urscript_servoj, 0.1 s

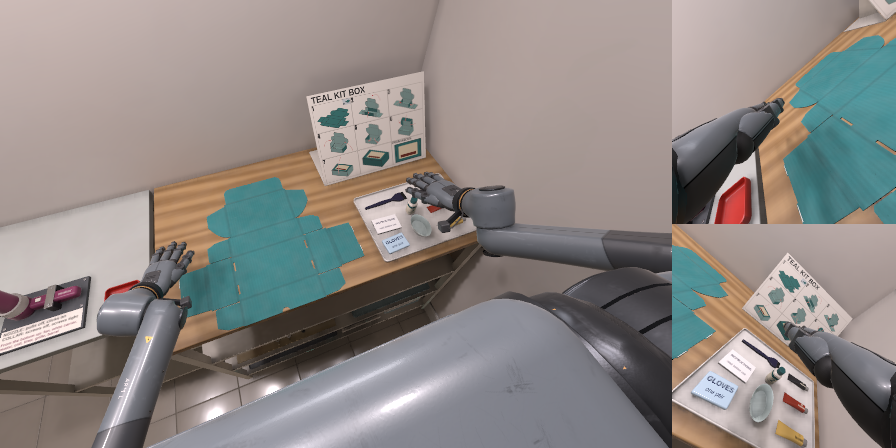R joints -30 84 -19 116 -5 -23 84, 430 -418 1011, 13 -4 -99, 99 -3 13, 28, tips 58 103 74, 33 143 96, 6 153 102, -22 144 97. L joints -11 24 -19 102 4 -41 21, 512 254 924, 15 -1 -99, -98 10 -15, 29, tips 58 -103 74, 33 -143 96, 6 -153 102, -22 -144 97. Torso joints 871. Base. Camera 115 -26 1613, 51 -20 -84, -36 -93 0
servoj([-0.5259, 1.4614, -0.3390, 2.0240, -0.0935, -0.4059, 1.4647]) # right
rq_move(180) # right
set_thumb([0.058, 0.103, 0.074]) # right
set_index([0.033, 0.143, 0.096]) # right
set_middle([0.006, 0.153, 0.102]) # right
set_ring([-0.022, 0.144, 0.097]) # right
servoj([-0.1851, 0.4179, -0.3371, 1.7887, 0.0655, -0.7118, 0.3726]) # left
rq_move(179) # left
set_thumb([0.058, -0.103, 0.074]) # left
set_index([0.033, -0.143, 0.096]) # left
set_middle([0.006, -0.153, 0.102]) # left
set_ring([-0.022, -0.144, 0.097]) # left
set_torso([0.871])
set_base([0.000, 0.000, 0.0000])

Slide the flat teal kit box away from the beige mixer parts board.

servoj([-0.4820, 1.2839, -0.3427, 1.9854, -0.1133, -0.4529, 1.3232]) # right
rq_move(179) # right
set_ring([-0.021, 0.144, 0.097]) # right
servoj([-0.1852, 0.4177, -0.3370, 1.7865, 0.0656, -0.7099, 0.3725]) # left
rq_move(178) # left
set_torso([0.872])
set_base([0.000, 0.000, -0.0002])
